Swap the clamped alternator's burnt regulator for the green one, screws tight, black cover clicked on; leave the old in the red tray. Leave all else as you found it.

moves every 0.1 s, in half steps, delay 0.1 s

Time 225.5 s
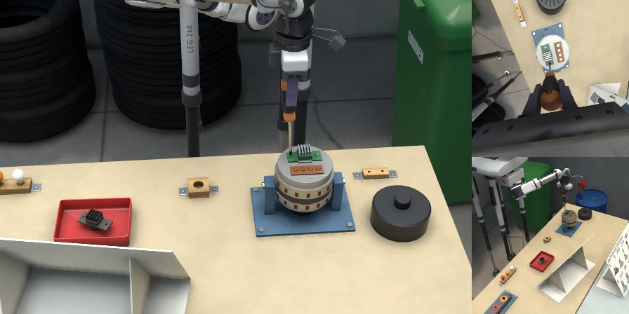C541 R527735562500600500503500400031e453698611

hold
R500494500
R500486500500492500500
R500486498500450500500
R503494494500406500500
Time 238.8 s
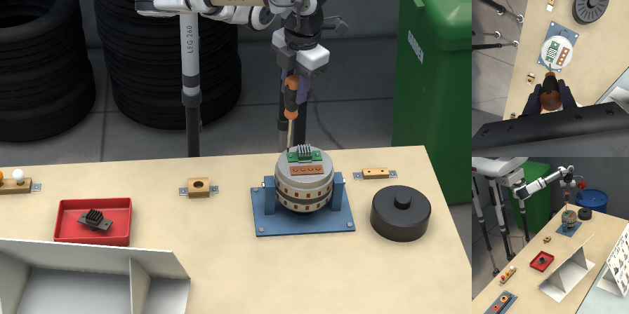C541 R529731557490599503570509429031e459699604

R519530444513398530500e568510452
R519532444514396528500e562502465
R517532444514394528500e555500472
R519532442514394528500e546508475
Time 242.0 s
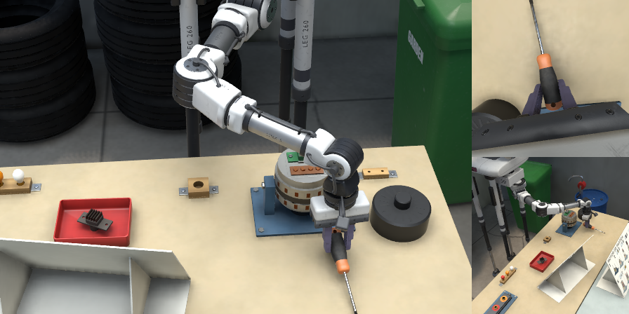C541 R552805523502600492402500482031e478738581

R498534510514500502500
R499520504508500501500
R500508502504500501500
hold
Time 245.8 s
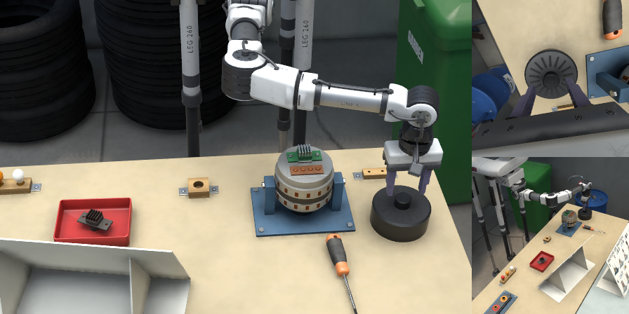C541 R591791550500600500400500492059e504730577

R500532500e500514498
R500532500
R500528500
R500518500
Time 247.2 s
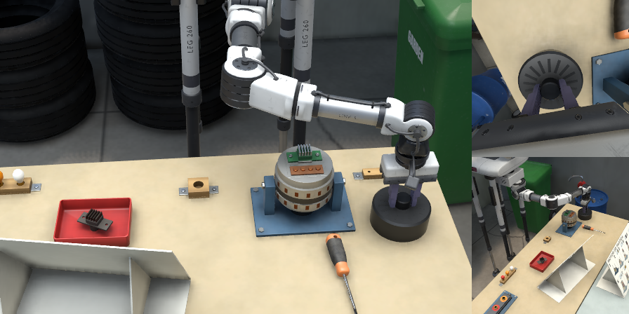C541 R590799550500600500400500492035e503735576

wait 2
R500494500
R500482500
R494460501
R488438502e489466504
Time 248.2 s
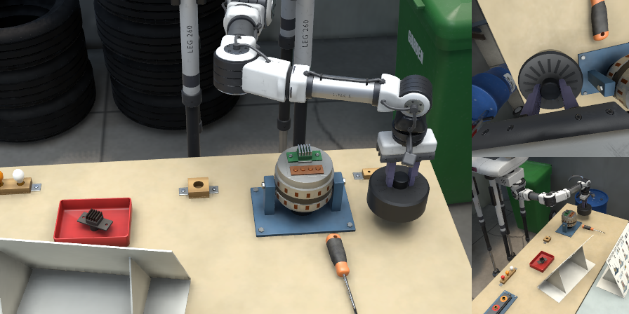C541 R586781550500600499400500492035e499725578

R456394507e469448519
R446406510e462456520
R429430513e444468524
R411454514e425480529
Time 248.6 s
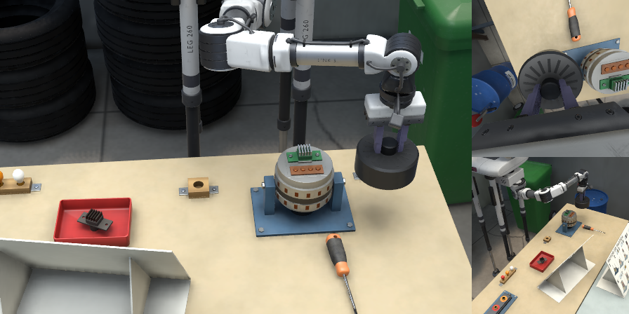C541 R577758552500600500400500492035e491715582

R394478516e408492534
R384494518e398502541
R386500518e402512543
R396504518e414512545
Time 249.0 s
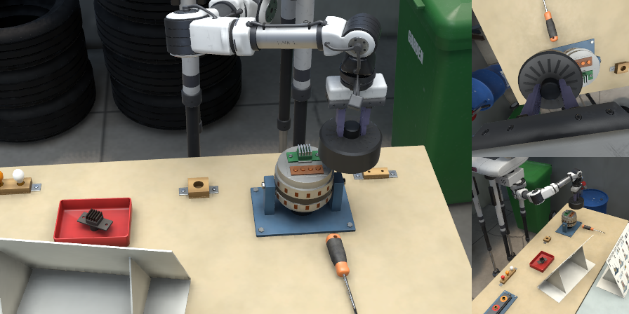C541 R556752555501600500400501492035e472712589

R423510512
R452516507500500502500
R475520504
R488522502
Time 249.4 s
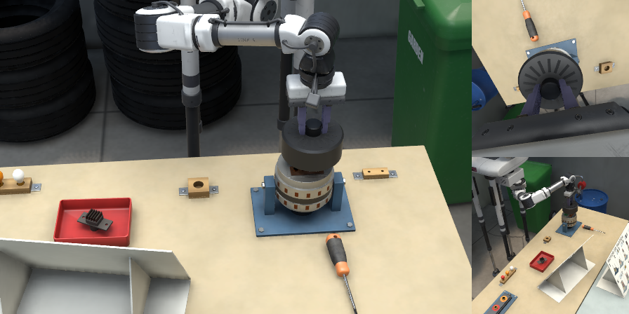C541 R539754558500600500400500492035e458715596

R494526501
R496528499
R498530500e494512501
R500532500e494510501
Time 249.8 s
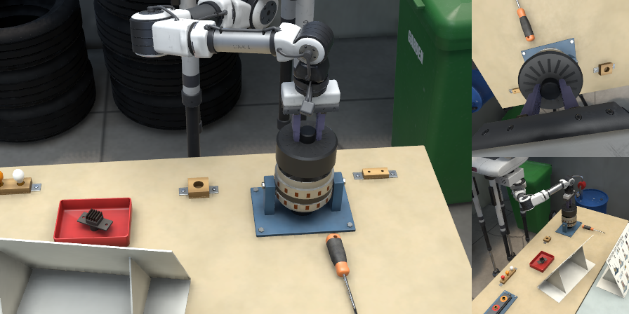C541 R537759558500600500400500492035e456718597

R502532500e496512499
R500530500e496516497
R500518500e496510499
R500506500
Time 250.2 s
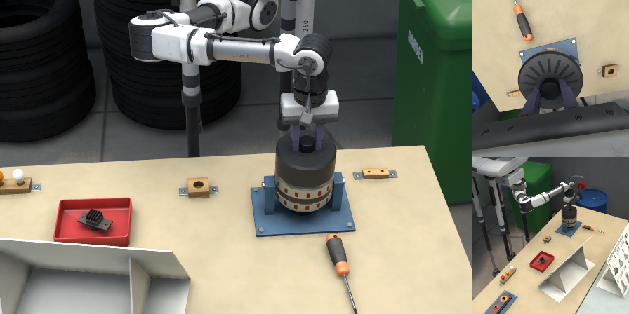C541 R537766558500600500400500492035e455721597

hold
hold
R500504500
R500510500
R500514500
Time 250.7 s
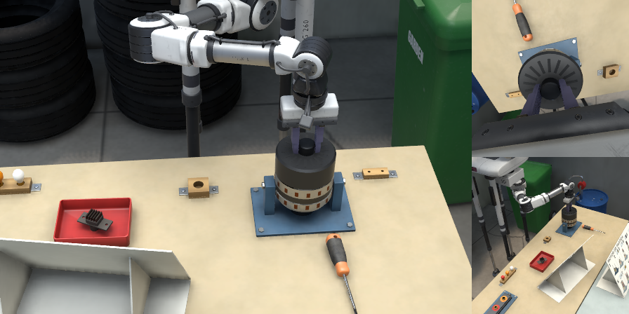C541 R537767558500600500400500492035e455722597

R500520500
R500522500
R500524500
R500524500
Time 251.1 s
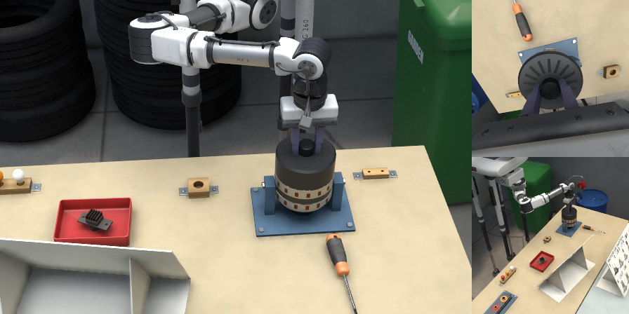C541 R537767558500600500400500492035e455722596

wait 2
R500516500
R500508500
R500504500
R500498500
R500496500
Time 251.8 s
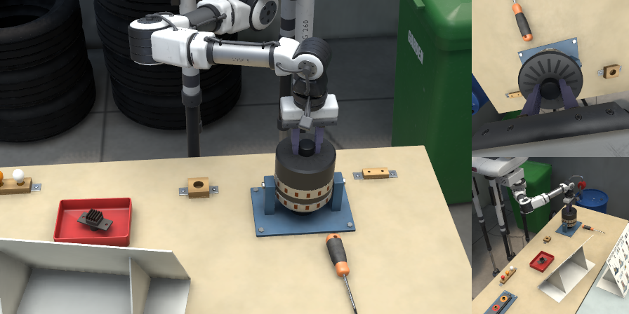C541 R537767558500600500400500492035e455722596

R500494500
hold
hold
R500496500
R500500500500500500525
Re500494502
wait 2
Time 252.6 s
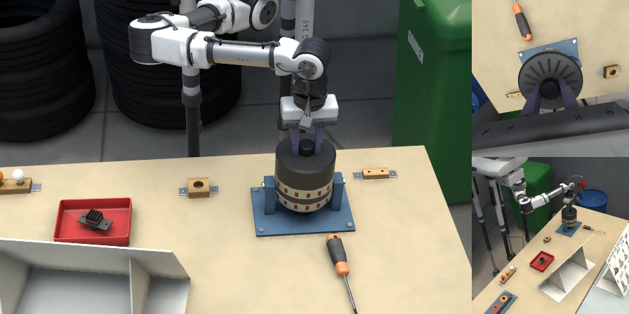C541 R537767558500600500400500492035e455722597

hold
hold
hold
hold
R500478500
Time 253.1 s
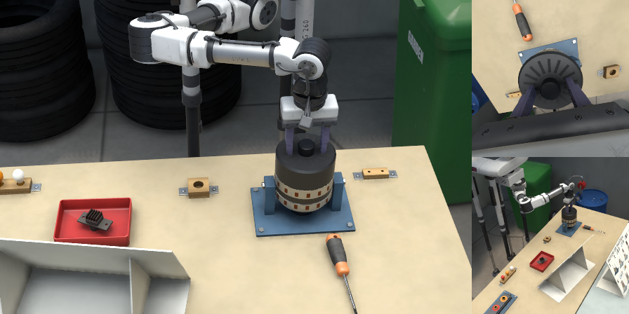C541 R537767558500600500400500492060e455722597

R499456504
R496444515
R487448530e489470520
R479448553e477468533
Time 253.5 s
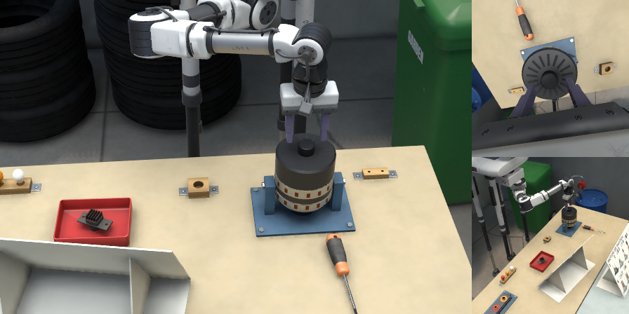C541 R536759560500600500400500492060e455719597

R473448571e467474539
R469446578e465476543
R469448580e467476545
R472450577e471478544
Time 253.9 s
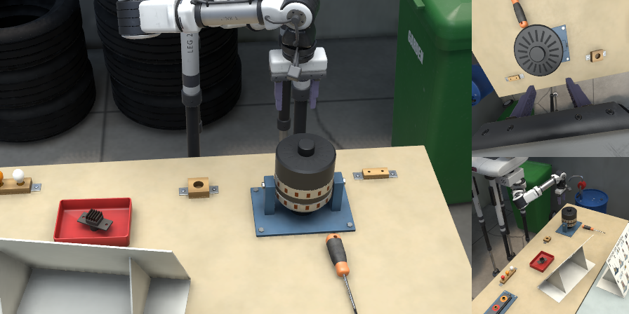C541 R530747574500600499400500492060e449713605

R475454571e475482541
R479464557e481488531
R483474542e488490522
R490486523
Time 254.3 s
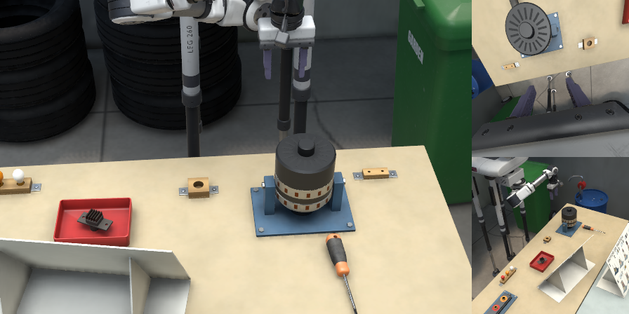C541 R525738588500600499400500492060e443709614

hold
hold
hold
hold
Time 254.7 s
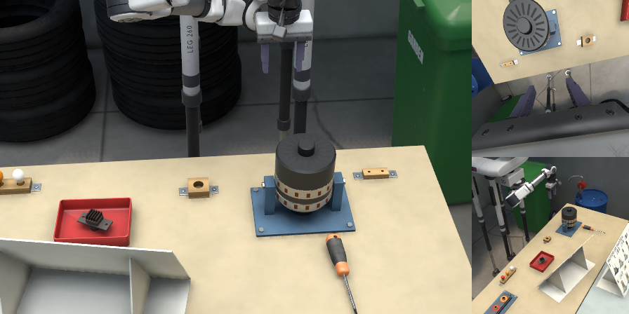C541 R525737590500600500400500492060e442708616

hold
hold
hold
hold
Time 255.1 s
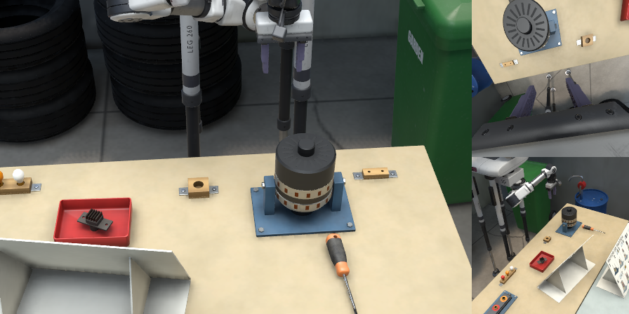C541 R525737590500600500400500492060e442709616

hold
hold
hold
hold
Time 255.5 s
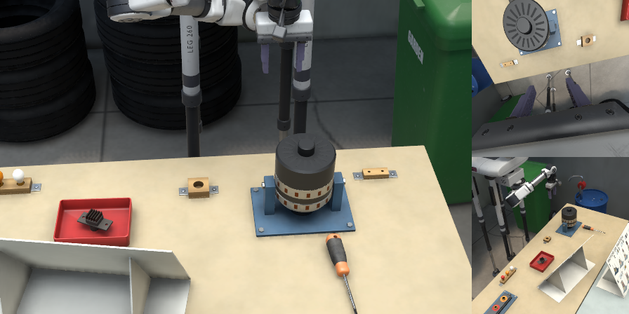C541 R525737590500600500400500492060e442709616

done
